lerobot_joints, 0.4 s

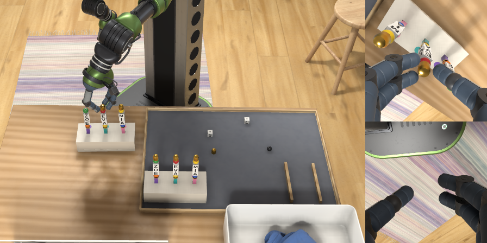R joints -20 -12 37 14 -63 10, 73 -199 641, 0 -1 -100, 100 0 0, 27, tips 0 -23 145, 12 22 147, -12 22 147. L joints 15 14 83 21 -62 147, 604 321 988, -1 0 -100, 97 -25 -1, 15, tips 0 16 145, 12 -15 146, -12 -16 146. Torso joints 819. Base. Camera 1330 1181 2102, -54 -42 -73, -63 78 2
{"right_j1.pos": -20.5, "right_j2.pos": -12.0, "right_j3.pos": 36.6, "right_j4.pos": 14.1, "right_j5.pos": -63.4, "right_j6.pos": 9.6, "right_grip.pos": 22, "right_thumb_x.pos": 0.0, "right_thumb_y.pos": -22.9, "right_thumb_z.pos": 145.5, "right_index_x.pos": 11.5, "right_index_y.pos": 21.6, "right_index_z.pos": 146.7, "right_middle_x.pos": -11.5, "right_middle_y.pos": 21.6, "right_middle_z.pos": 146.7, "left_j1.pos": 14.5, "left_j2.pos": 13.9, "left_j3.pos": 82.8, "left_j4.pos": 20.6, "left_j5.pos": -62.5, "left_j6.pos": 147.0, "left_grip.pos": 12, "left_thumb_x.pos": 0.0, "left_thumb_y.pos": 16.5, "left_thumb_z.pos": 145.1, "left_index_x.pos": 11.5, "left_index_y.pos": -15.1, "left_index_z.pos": 146.2, "left_middle_x.pos": -11.5, "left_middle_y.pos": -15.6, "left_middle_z.pos": 146.4, "t1.pos": 819.4, "forward.pos": 0.0, "left.pos": 0.0, "turn_left.pos": 0.0}

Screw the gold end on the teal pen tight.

{"right_j1.pos": -20.5, "right_j2.pos": -12.0, "right_j3.pos": 36.6, "right_j4.pos": 14.2, "right_j5.pos": -63.4, "right_j6.pos": 9.6, "right_grip.pos": 22, "right_thumb_x.pos": 0.0, "right_thumb_y.pos": -23.1, "right_thumb_z.pos": 145.6, "right_index_x.pos": 11.5, "right_index_y.pos": 21.2, "right_index_z.pos": 147.1, "right_middle_x.pos": -11.5, "right_middle_y.pos": 21.2, "right_middle_z.pos": 147.1, "left_j1.pos": 13.7, "left_j2.pos": 13.2, "left_j3.pos": 83.7, "left_j4.pos": 16.0, "left_j5.pos": -60.0, "left_j6.pos": 155.2, "left_grip.pos": 4, "left_thumb_x.pos": 0.0, "left_thumb_y.pos": 10.9, "left_thumb_z.pos": 145.2, "left_index_x.pos": 11.5, "left_index_y.pos": -9.7, "left_index_z.pos": 146.3, "left_middle_x.pos": -11.5, "left_middle_y.pos": -8.8, "left_middle_z.pos": 146.5, "t1.pos": 819.4, "forward.pos": 0.0, "left.pos": 0.1, "turn_left.pos": 0.0}
